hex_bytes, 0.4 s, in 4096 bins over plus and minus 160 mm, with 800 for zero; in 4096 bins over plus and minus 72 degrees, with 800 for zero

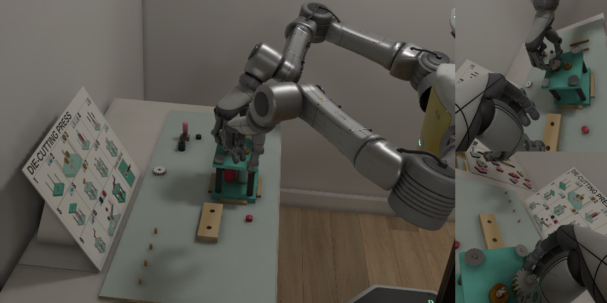R 54 803 1402, 0 100 -1, -79 0 -61, 28, tips 15 28 134, 26 73 135, 7 72 135, -11 47 60. L 79 728 1174, 0 100 1, 55 0 -83, 30, tips 15 -28 134, 26 -73 135, 7 -74 135, -11 -44 71. Base. Camera 958, 3 51 86, 100 -5 0

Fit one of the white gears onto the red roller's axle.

7F980086A804800801DEF800800800800800800800800800800800800800800800800800800B6C800800800800800800800800800800800800800800800
